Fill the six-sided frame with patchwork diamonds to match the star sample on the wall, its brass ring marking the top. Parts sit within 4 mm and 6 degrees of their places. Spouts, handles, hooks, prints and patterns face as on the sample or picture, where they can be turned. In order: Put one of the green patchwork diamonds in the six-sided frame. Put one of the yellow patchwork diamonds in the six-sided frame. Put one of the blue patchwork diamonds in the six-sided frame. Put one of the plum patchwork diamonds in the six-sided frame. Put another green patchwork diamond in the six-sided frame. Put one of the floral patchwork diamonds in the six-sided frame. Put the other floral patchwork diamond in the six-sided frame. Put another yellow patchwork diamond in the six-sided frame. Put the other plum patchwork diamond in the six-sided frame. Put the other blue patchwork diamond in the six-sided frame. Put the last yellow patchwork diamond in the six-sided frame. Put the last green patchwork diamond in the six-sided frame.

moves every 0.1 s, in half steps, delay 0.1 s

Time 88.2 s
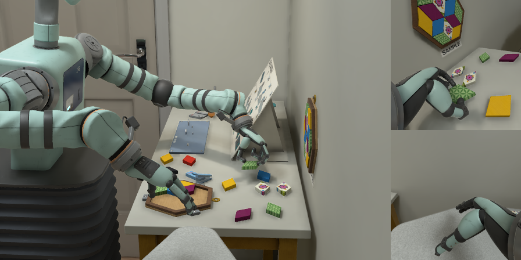C520 R487628499525591534581500442080t513490603i518589604m503590605e383583487 L535666631479589460409498542020t514483591i514439592m505462553e467632707

L474498486500536500500
L473498484500538500500
L473498484500538500500
L472498484500536502500
L472498484500536502500
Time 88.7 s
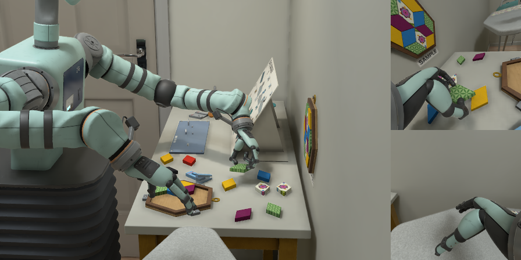C520 R487628499525591534581500441080t513490603i518589604m503590605e383583487 L528666626467589470430498571020t514483591i514439592m505463556e470631702

L473498484500536500500
L473498484500536500500
L473498484502536500500
L472500484502536500500
L472500484500536500500
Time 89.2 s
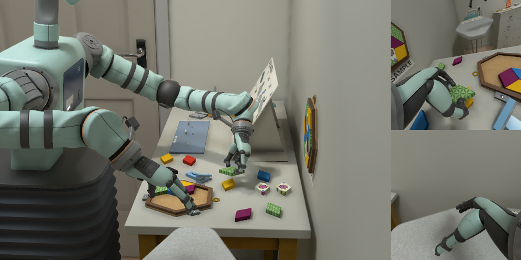C520 R487628499525591534581500441080t513490603i518589604m503590605e383583487 L520667622458589484459497591020t514483591i514439592m505463556e473629695

L472500484500536502500
L473498484500536502500
L473498484500536500500
L472500484502538500500
L470502485502538500500
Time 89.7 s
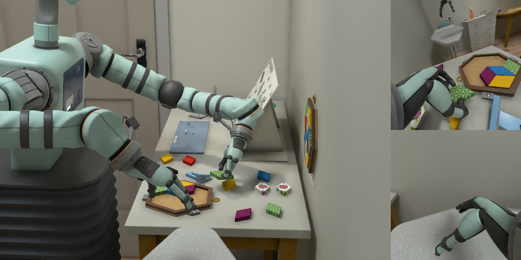C520 R487628499525591534581500441080t513490603i518589604m503590605e383583487 L513668617454589500493497600020t514483591i514439592m505463556e476627685

L471500482500536500500
L471500482500536500500
L470500485501536498500
L470500485501536498500
L469500483500534500500
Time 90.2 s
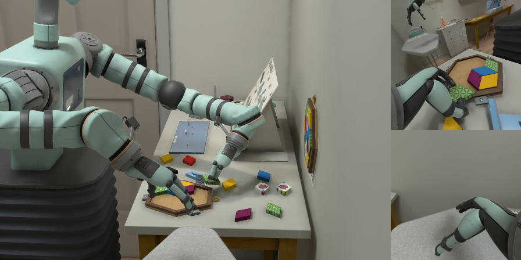C520 R487628499525591534581500441080t513490603i518589604m503590605e383583487 L505669612458589517529496596020t514483591i514439592m505463556e477624673

L472502486500532500500
L479504489500526500500
L484504492500518500500
L489502497500512500500
L492500500
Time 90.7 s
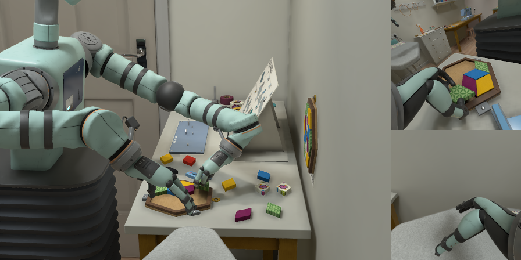C520 R487628499525591534581500441080t513490603i518589604m503590605e383583487 L499670609464589528553496584020t514483591i514439592m505463556e476622663

hold
hold
L499496502
hold
hold
L499500504497500505500
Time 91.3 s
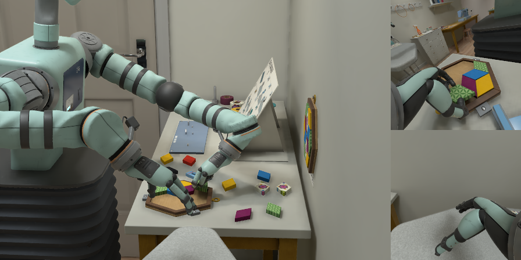C520 R487628499525591534581500442080t513490603i518589604m503590605e383583487 L499671608464589528555496583020t514483591i514439592m505463556e476622662

L501504504494500510500
L499506502
L497508503
L497508503
L497506503
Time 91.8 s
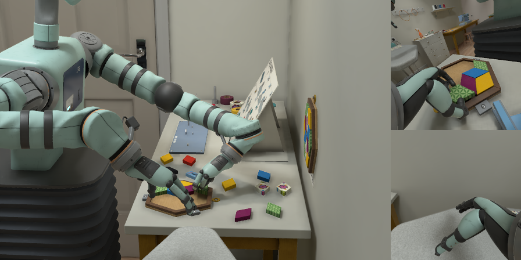C520 R487628499525591534581500442080t513490603i518589604m503590605e383583487 L499673608460588526555500583020t514483591i514439592m505463556e475621659

L497504503
L497502505
L497502505
hold
hold
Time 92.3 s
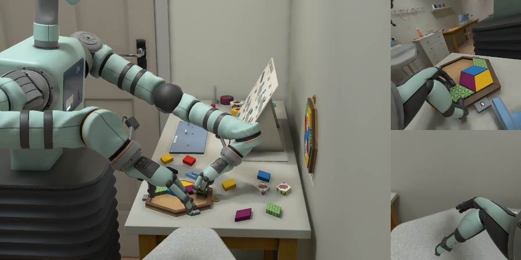C520 R487628499525591534581500442080t513490603i518589604m503590605e383583487 L499675609460588526555500583020t514483591i514439592m505463556e475622658

hold
Lt499498499i501504499m500500501
hold
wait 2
Lt499499500i500502500
L497494505t501500500i499500500
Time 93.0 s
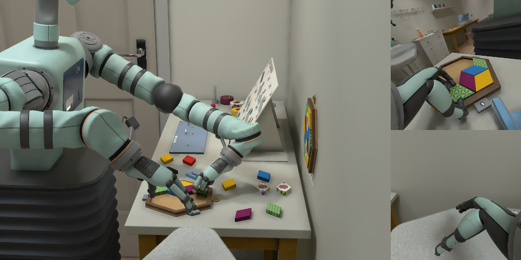C520 R487628499525591534581500442080t513490603i518589604m503590605e383583487 L499675609461588526555500583020t513483591i514439592m505463557e475622658

Lt500501500i500499500
Lt500502500i500498500
Lt499503500i500497500
Lt500503500i500496500m500500502
Lm500500504
L496494501m500500504
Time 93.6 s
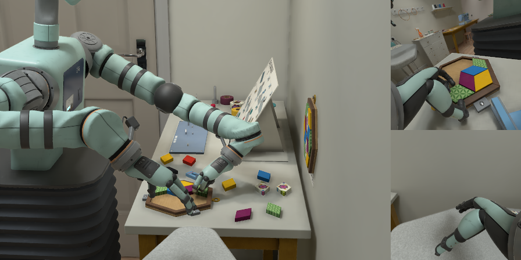C520 R487628499525591534581500442080t513490603i518589604m503590605e383583487 L499675609461588526555500583024t513486591i514436592m505463557e475622658

L496484501t498504500i499496499m500500503
L497472505t498504500
L497458513498496500500t500503500m500500501
L496448526498490500500
L496454544500482500500
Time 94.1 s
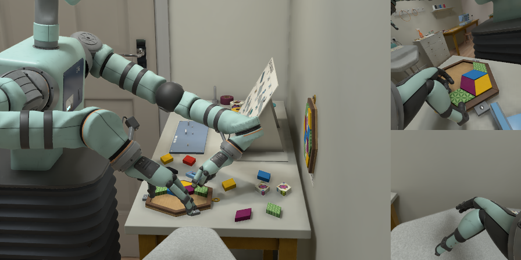C520 R487628499525591534581500442080t513490603i518589604m503590605e383583487 L499669610460588525555500584031t512491591i513431591m505463562e476622663

L496468559500474500500
L495476571500468500500
L494482580498464500500
L495486581498464500500
L495490581500464500500
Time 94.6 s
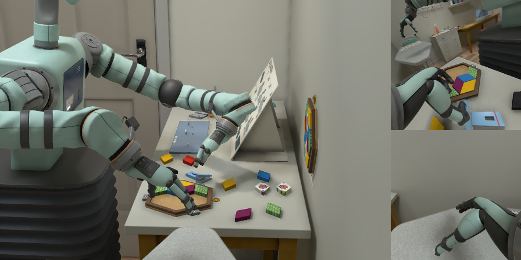C520 R487628499525591534581500442080t513490603i518589604m503590605e383583487 L498661626457589514531500595031t513491591i513431591m505463562e475628692

L495492581500464500500
L495494581500464500500
L495498581500462500500
L495498581500464500500
L495498581500464500500
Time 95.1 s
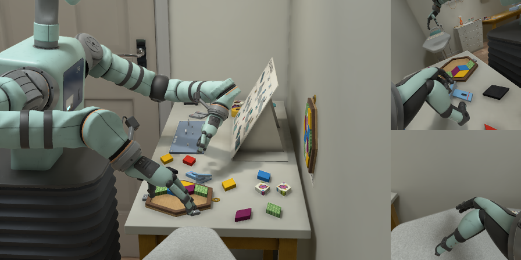C520 R487628499525591534581500442080t513490603i518589604m503590605e383583487 L497660647456590498495500600031t513491591i513431591m505463562e462630718

L495500581500464500500e437502563
L494498580500464500500
L493498580500464500500
L493496580500464500500
L494494580502464500500
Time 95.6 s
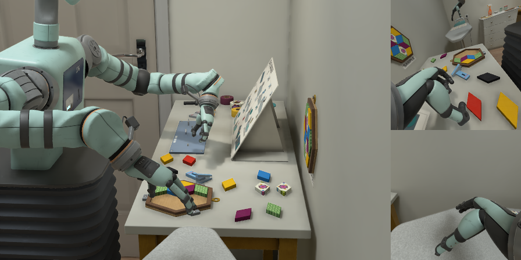C520 R487627499525591534581500442080t513490603i518589604m503590605e383583487 L495660669460590482460501592031t513491591i513431591m505463562e443629736

L494490580502464500500
L494484580500464500500e435480538
L493484580502464500500e436480532
L492486578502464500500
L494486567502468500500
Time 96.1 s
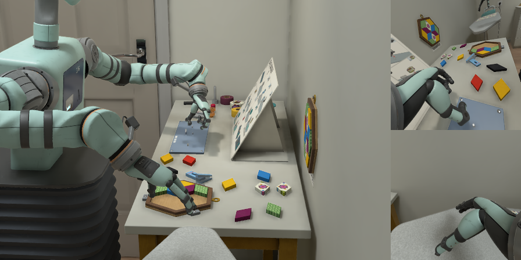C520 R487627500525591534581500442080t513490603i518589604m503590605e383583487 L494657691469590470431500572031t513491591i513431591m505463562e425623748

L495488557502474500500
L495492540500482500500
L495494524500488500500
L498496511
hold
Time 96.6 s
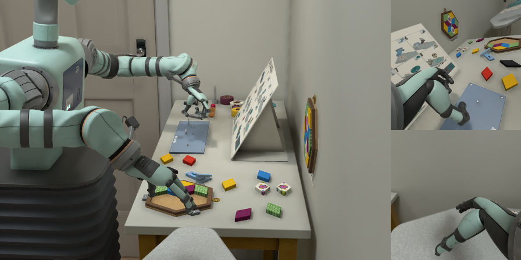C520 R487627500525591534581500442080t513490603i518589604m503590605e383583487 L493655705477591464416500555031t513491591i513431591m505463562e414619751

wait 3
L498498499
hold
L500498498
hold
hold
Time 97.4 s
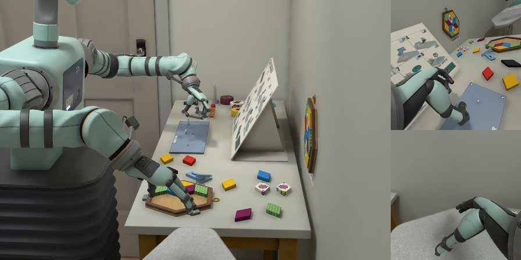C520 R487627500525591534581500442080t513490603i518589604m503590605e383583487 L493655705477591464416500554031t513491591i513431591m505463562e414619751

hold
R498498499
R494502493500502500500
R490508486500506500500e489526498
R489518478502508500500e489542498
R490532476504510499500e489560498
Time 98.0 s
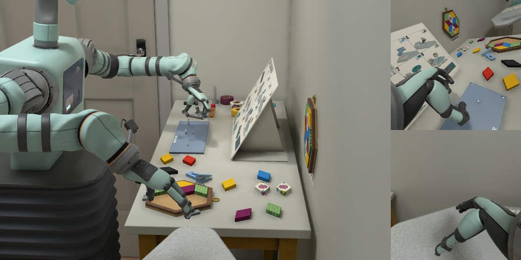C520 R486629497526591533579500439080t513490603i518589604m503590605e382585487 L493655705477591464416500554031t513491591i513431591m505463562e414619751

R493546479506510501500e492578502 Le500500500
R501560496511508502500e503594505
R515574521513504501500e519612512
R535580551513496503500e544620520 L498496500
R554580588513488503500e569622531
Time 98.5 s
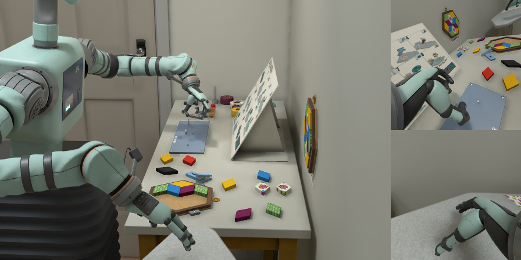C520 R487646498527588540575507435080t513490603i518589604m503590605e382609488 L493655705477591464416500554031t513491591i513431591m505463562e414619751

R574568626513480503500e592616542
R584550661511472502500e614602553
R586526685506466499500e626582562
R580516703502460500500e633566573
R573488701497458495500e632540577
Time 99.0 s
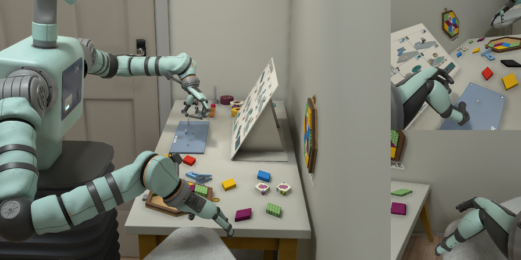C520 R508661540514585552589512456080t513490603i518589604m504591605e409638501 L493655705477591464416500554031t513491591i513431591m505463562e414619751

R551466687494458491500e617518577
R528456668491462490500
R513458639491470488500
R505466599491478490500
R502476561494486493500
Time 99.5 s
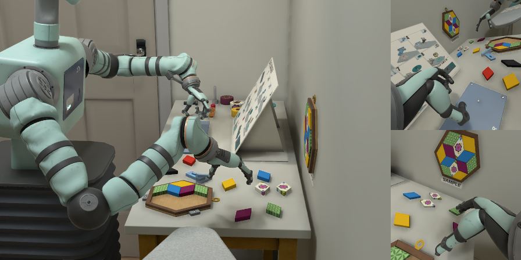C520 R518653586503588547599502488080t513490603i518589604m504590605e440643522 L493655705477591464416500554031t513491591i513431591m505463562e414618752

R500488527499492496500
hold
hold
hold
hold
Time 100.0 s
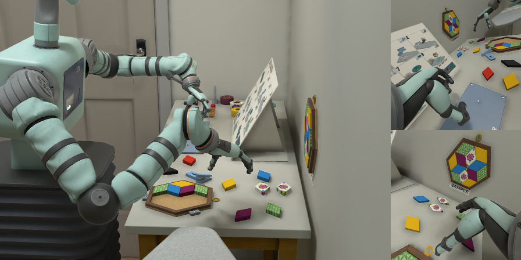C520 R519651592503589545600500494080t513490603i518589604m504590605e445642526 L493655705477591464416500554031t513491591i513431591m505463562e414618752

hold
hold
R499498494
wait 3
Rm500499500
Ri498500500m500487500
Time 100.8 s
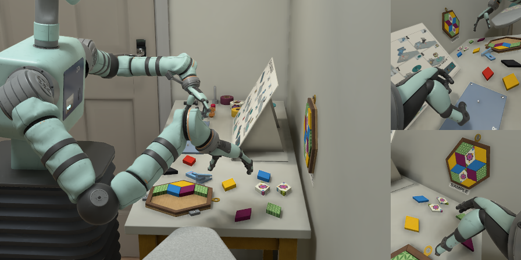C520 R519651592503589545600500493080t513490603i518589604m504590605e444642526 L493655705477591464416500554031t513491591i513431591m505463562e414618752

Ri497500500m500460488
Ri496500500m501454471
Ri497500500m502466461
Rm502485470
hold
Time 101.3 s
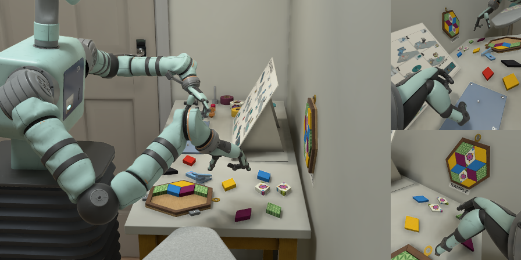C520 R519651592503589545600500493062t513490603i514589604m505539572e444642526 L493655705477591464416500554031t513491591i513431591m505463562e414618752

hold
hold
R500500502500502500500t500505501i500495501
R506504507500506500500t500509500i499490499
R513510513500510500500t500511495i500487493
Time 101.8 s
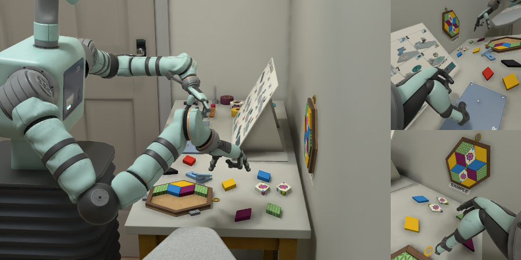C520 R519652592504589545600500492056t513492604i513585605m506536563e445643526 L493655705477591464416500554031t513491591i513431591m505463562e414618752

R519516520500512500500t500513489i500487487
R525520525500514500500t500512491i500493494
R527522528500516500500t500511498i500492499m500500498
R527522528500518500500t500501496i500499496m500500499
R527522528501518498500t500501498i500499499
